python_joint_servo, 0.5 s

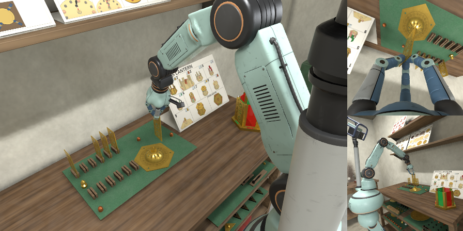R joints 6 23 101 -2 30 -84, 575 -66 1050, 35 -6 -94, 18 98 0, 0, tips 0 -8 146, 6 5 146, -5 5 146. Torso joints 312. Base. Camera -61 406 1587, 61 -55 -57, -69 -72 -5
arm.servo_j([0.102, 0.402, 1.765, -0.041, 0.532, -1.462])
arm.gripper.move(0.000)
arm.move_thumb(0.000, -0.008, 0.146)
arm.move_index(0.006, 0.005, 0.146)
arm.move_middle(-0.005, 0.005, 0.146)
torso.move(0.312)
base.move(0.000, 0.000, 0.000)

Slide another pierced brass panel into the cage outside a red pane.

arm.servo_j([0.346, 0.368, 1.786, 0.092, 0.550, -1.737])
arm.gripper.move(0.022)
arm.move_thumb(0.000, 0.013, 0.133)
arm.move_index(-0.018, -0.010, 0.127)
arm.move_middle(0.019, -0.011, 0.125)
